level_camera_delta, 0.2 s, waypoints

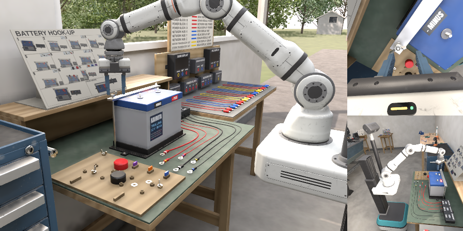R -216 244 1093, 0 100 0, 98 0 18, 45. Base. Camera 487, 0 30 96, 100 -1 0

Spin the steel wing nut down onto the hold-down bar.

R492501532500486500501
